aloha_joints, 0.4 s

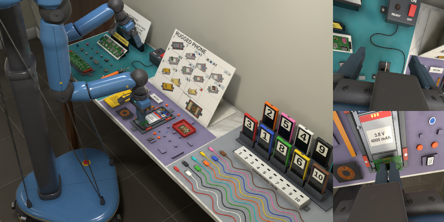R joints -5 -10 108 0 -98 -21, 369 -192 850, 0 -1 -100, 44 -90 1, 8. L joints 9 -14 130 0 -96 18, 401 269 967, 34 6 -94, 45 -89 11, 94. Torso joints 768. Base. Camera 189 -1775 2235, 14 75 -65, 98 -18 0
[0.164, -0.244, 2.270, -0.001, -1.678, 0.321, 1.00, -0.086, -0.180, 1.880, -0.006, -1.703, -0.372, 0.08, 0.768, 0.000, 0.000, 0.000]

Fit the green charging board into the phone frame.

[0.166, -0.245, 2.270, 0.000, -1.678, 0.320, 1.00, -0.100, -0.181, 1.827, -0.002, -1.650, -0.358, 0.00, 0.768, 0.000, 0.000, 0.000]
